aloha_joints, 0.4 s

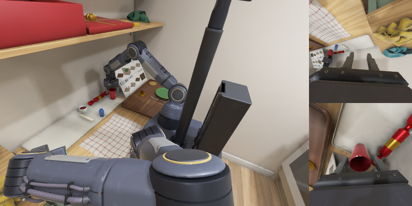R joints -9 59 -30 70 -3 46 51, 611 -302 828, 9 -15 -98, 83 55 0, 75. L joints -43 -32 -72 122 -8 41 -69, 345 373 1010, 58 -38 -72, 54 84 0, 40. Torso joints 510. Base. Camera -40 505 1472, 26 -77 -58, -91 -39 11
[-0.742, -0.558, -1.259, 2.121, -0.147, 0.720, -1.203, 0.36, -0.153, 1.031, -0.530, 1.219, -0.045, 0.798, 0.894, 0.68, 0.510, 0.000, 0.000, 0.000]

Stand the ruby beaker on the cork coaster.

[-0.742, -0.558, -1.259, 2.121, -0.147, 0.720, -1.203, 0.36, -0.154, 1.031, -0.531, 1.220, -0.045, 0.799, 0.895, 0.63, 0.510, 0.000, 0.000, 0.000]
